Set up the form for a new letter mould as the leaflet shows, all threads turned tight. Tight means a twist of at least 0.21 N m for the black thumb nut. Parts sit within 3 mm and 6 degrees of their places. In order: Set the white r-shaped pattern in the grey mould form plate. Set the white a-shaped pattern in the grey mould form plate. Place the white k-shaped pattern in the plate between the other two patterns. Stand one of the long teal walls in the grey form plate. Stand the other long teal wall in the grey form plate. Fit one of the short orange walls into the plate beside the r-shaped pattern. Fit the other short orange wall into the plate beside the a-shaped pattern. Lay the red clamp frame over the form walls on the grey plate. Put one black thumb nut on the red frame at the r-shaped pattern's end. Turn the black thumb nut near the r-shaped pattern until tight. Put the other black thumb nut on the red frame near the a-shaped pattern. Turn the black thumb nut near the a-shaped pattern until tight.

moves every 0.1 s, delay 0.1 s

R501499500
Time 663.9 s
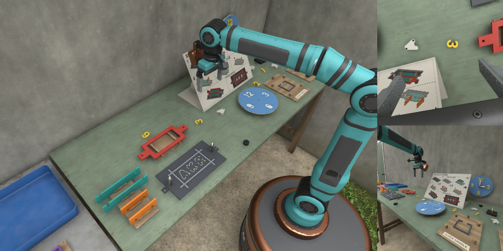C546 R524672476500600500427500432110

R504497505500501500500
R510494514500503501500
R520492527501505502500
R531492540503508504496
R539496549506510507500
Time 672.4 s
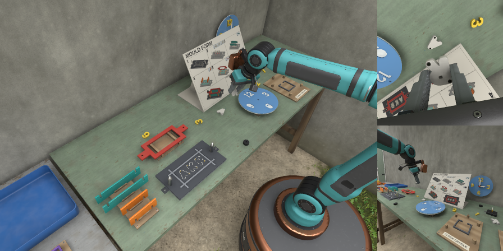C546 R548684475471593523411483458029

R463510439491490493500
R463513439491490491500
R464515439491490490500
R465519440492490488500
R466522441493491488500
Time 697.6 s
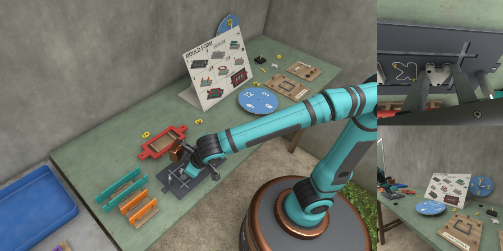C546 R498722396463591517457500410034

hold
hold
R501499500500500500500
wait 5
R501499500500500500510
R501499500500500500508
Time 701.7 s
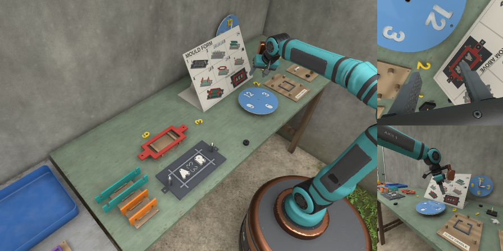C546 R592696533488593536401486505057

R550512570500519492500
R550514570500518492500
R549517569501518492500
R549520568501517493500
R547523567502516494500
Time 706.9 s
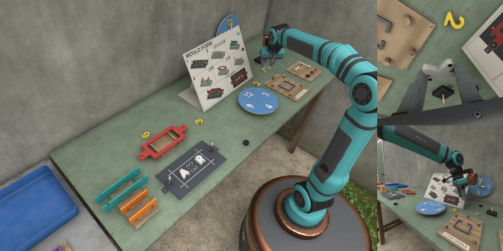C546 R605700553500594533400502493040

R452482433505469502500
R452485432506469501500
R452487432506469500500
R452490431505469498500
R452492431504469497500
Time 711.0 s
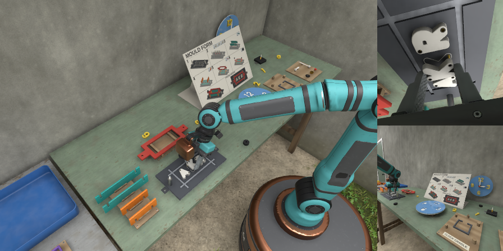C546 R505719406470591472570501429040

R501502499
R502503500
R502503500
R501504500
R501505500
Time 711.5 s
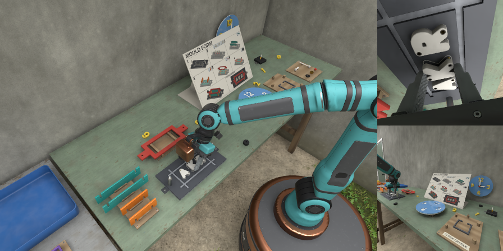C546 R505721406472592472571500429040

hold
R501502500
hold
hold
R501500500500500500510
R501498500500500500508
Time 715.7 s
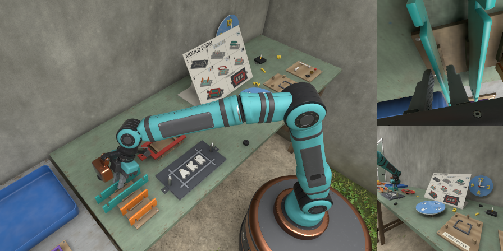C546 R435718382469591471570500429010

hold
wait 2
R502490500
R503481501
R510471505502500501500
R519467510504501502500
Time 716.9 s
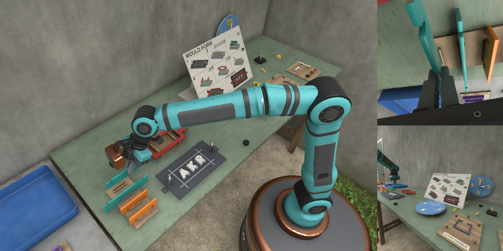C546 R449703389463591483567514427005

R560491531507502502500
R561498530502500499500
R561503528497499497500
R560509525491498494500
R559515523486497493500
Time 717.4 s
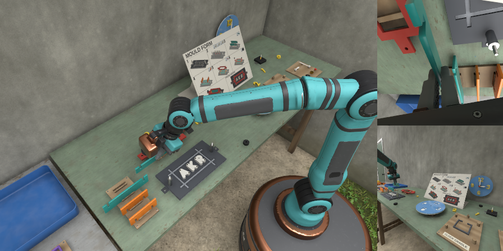C546 R474700402459591492565523428005

R555522521484496493500
R549528519486497494500
R536529514490498496500
R524525509
R512518505498499499500
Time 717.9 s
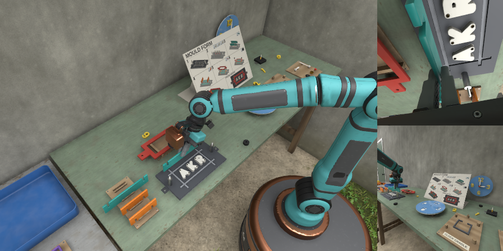C546 R496710411468591473569503428005

R506511502
hold
hold
hold
R501499500
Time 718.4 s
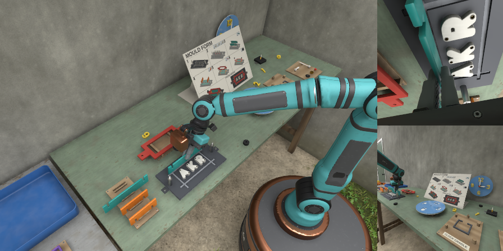C546 R499715412469591471570501429005

R501501500
R501503500
R501504500
R501504500
R501505500
R501505500
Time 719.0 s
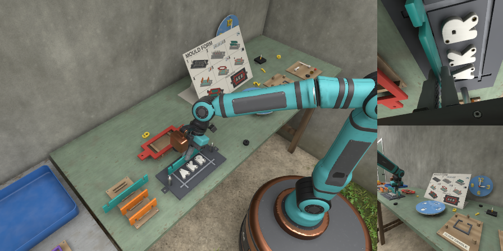C546 R499717412469591471570501429005

R501504500499500500500
hold
R501499500500500500500
hold
hold
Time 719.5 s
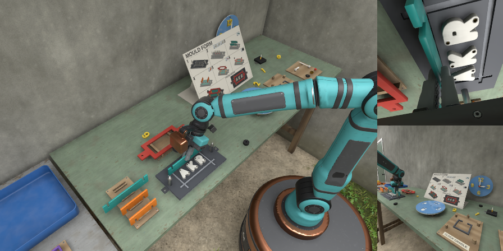C546 R498718412470591471570501429005

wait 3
R501498500499500501500
R501497500
R501496499
hold
R500498498500500501500
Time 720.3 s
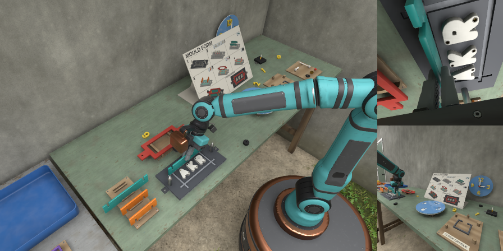C546 R498717412469590471570501429005

R500500499
R500502499
R501503500
hold
hold
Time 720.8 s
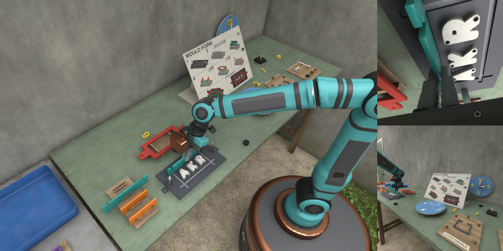C546 R498718412468590470570501428005

hold
R501500500500500500512
R501498500
R501490500
R501480499
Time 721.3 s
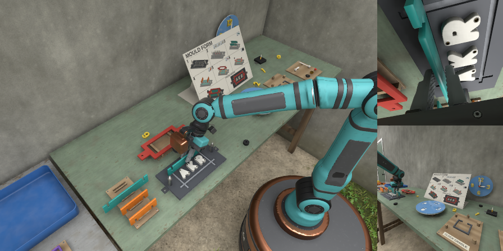C546 R498718412468590470570501428017

R495473496501500500500
R487470491503501501500
R474471483508502502500
R463473477512503504505
R454478471515503506500
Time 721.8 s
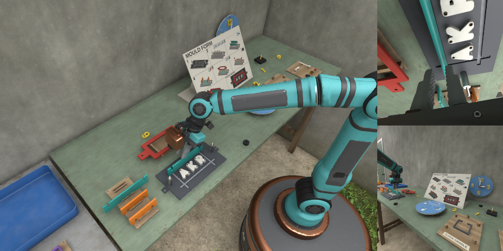C546 R493707408467591476569506428017

R450482469514503506503
R448487466510502505500
R448491464503501503500
R449495462495499500500
R451499461489497497500
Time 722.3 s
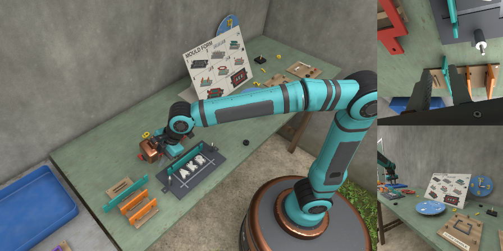C546 R470702394461592490566520427025

R453504461486496495500
R456508463486496494500
R465510470489498495500
R475510478493499497500
R486508487
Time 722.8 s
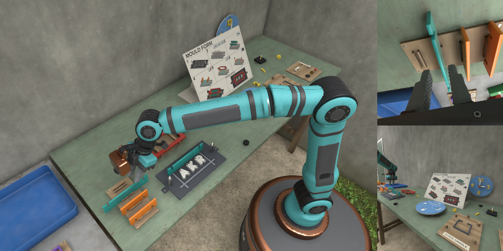C546 R451705379469591473570503428025

R492504492498499500500
R497502497
hold
R501499500
hold
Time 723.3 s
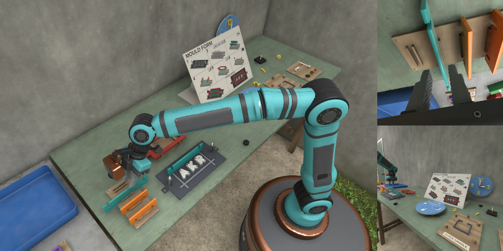C546 R448707376470591471570500429025

hold
R499504498
R497510496
R495518493
R494521492
R494521492
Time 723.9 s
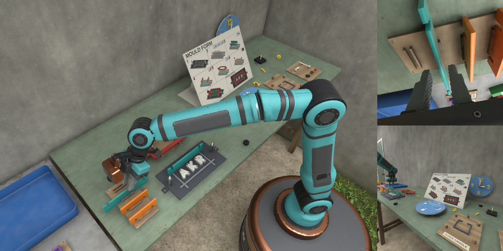C546 R446711375470591471570500429025

R494518493
R496512495
R498507497
hold
hold
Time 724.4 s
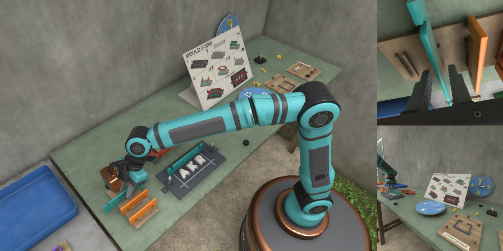C546 R444718373470591471570500429025

hold
R501499500500500500475
hold
hold
hold
hold
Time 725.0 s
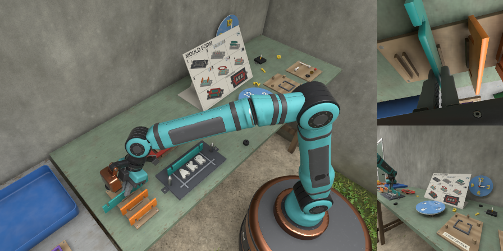C546 R444718373470591471570500429005

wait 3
R502490500
R505481501
R515471505501501501500
R526466510503501502500
R538461516506502504500
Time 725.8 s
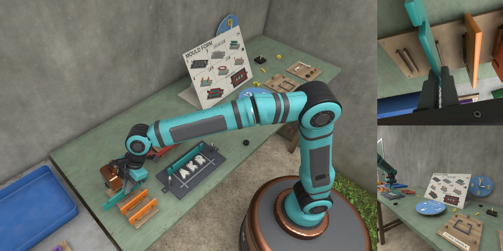C546 R445714373470591471570500429005

R545460521510502505500
R551461524513503506500
R554463525514503507500
R556467525512503505500
R558471525509502503500
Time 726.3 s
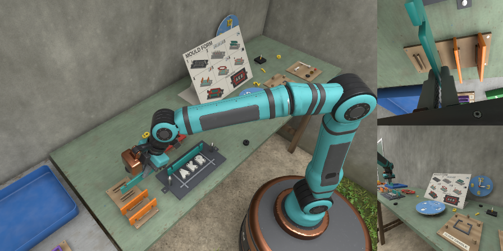C546 R466697383461591487566518428005

R561478525
R563486525502500499500
R564498524497499497500
R562510522492498495500
R556526519488498493500
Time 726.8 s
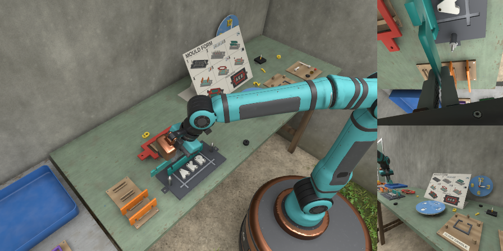C546 R489690392460591492566522428005

R549538515486497493500
R538547511487497494500
R527548508490498496500
R517540505494499498500
R510531502
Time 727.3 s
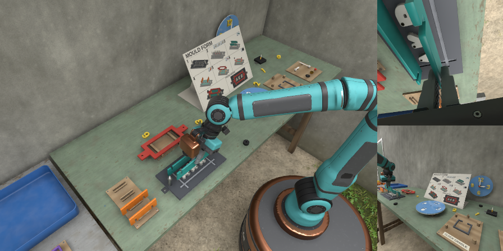C546 R509706399468591474570503428005

R506519501
R503511500
R502505500
hold
hold
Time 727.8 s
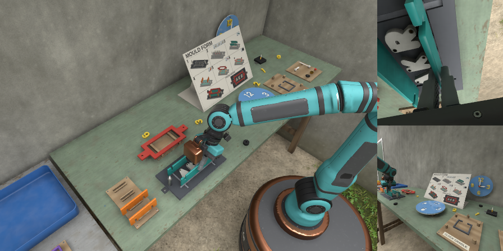C546 R511716399469591471570501428005

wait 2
R500500500499500500500
R500502500
R500504500
R501505500
R501505500
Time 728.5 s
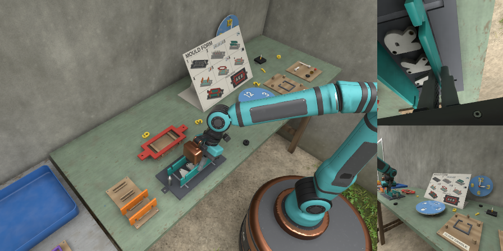C546 R511717399469591471570500428005

R501504500
R501499500
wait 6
R501498499
R501497499
R502496499
hold
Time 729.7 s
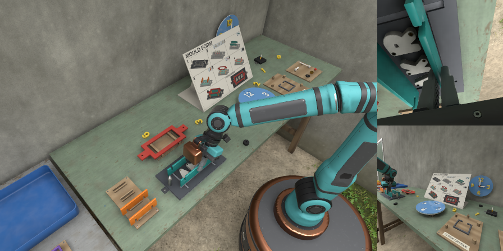C546 R511717399469591471570500428005

R502499499
R501502499
R501504500
R501504500
R501504500
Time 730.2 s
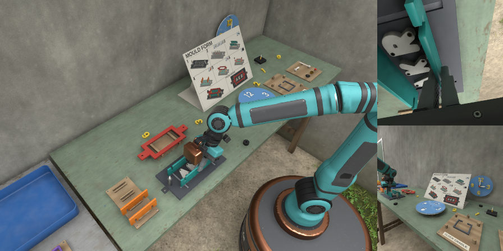C546 R511717399469591471570500428005

R501499500
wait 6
R501497500
R501496500
hold
hold
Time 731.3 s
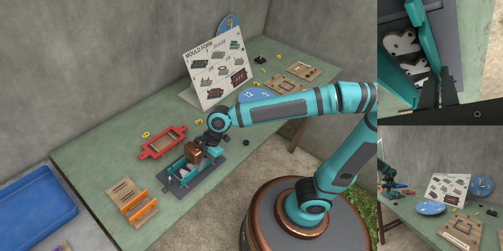C546 R511717399469591471570500428005

R501500500
R501502500
R501504500
R501504499
hold
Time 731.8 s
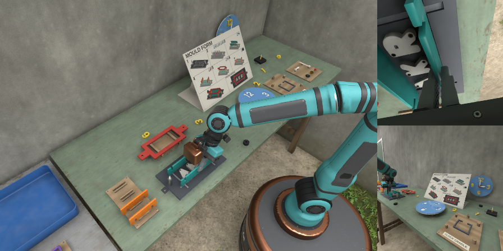C546 R511717399470591471570501428005

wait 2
R501500500
R501498500499500501500
R501496500
R500496500
hold
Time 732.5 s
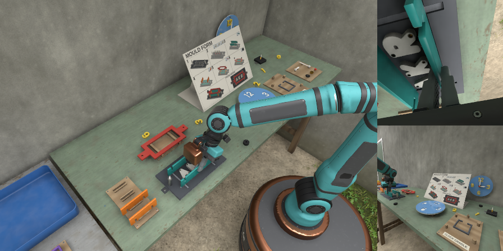C546 R511717399469590471570501428005

R501499500
R501501500
R501503500
R501503500
hold
